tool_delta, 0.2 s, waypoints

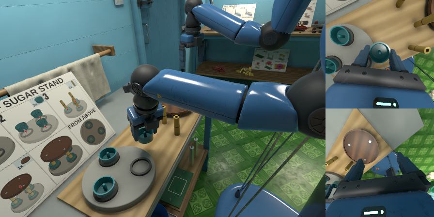R 117 264 824, -2 100 0, 86 2 51, 94. L -87 370 454, -17 94 30, 87 0 49, 57. Base. Camera 477, -4 53 85, 100 7 0

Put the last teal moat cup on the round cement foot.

R500500500 L471474485507499482491 B500500500
